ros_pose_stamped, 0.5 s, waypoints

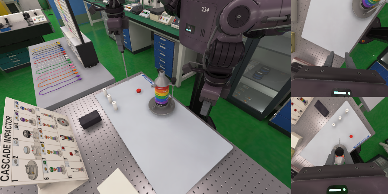R 496 -97 388, 1 0 -100, -62 -79 0, 27. L 389 299 263, 0 0 -100, -91 -41 0, 35. Base. Camera 728 465 652, -36 -62 -70, -82 56 -7
right_pose: {position: {x: 0.4958, y: -0.0972, z: 0.3878}, orientation: {x: 0.945, y: -0.326, z: 0.003, w: 0.001}}
right_gripper: {position: 0.0265}
left_pose: {position: {x: 0.3895, y: 0.2989, z: 0.2629}, orientation: {x: -0.840, y: 0.542, z: -0.001, w: 0.000}}
left_gripper: {position: 0.0351}
base: {forward: 0.0000, left: 0.0000, turn_left: 0.000}

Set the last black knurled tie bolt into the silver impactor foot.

right_pose: {position: {x: 0.4224, y: 0.0243, z: 0.4169}, orientation: {x: 0.997, y: -0.078, z: 0.003, w: 0.000}}
right_gripper: {position: 0.0004}
left_pose: {position: {x: 0.3896, y: 0.2990, z: 0.2630}, orientation: {x: -0.840, y: 0.542, z: -0.001, w: 0.000}}
base: {forward: 0.0000, left: -0.0001, turn_left: 0.000}
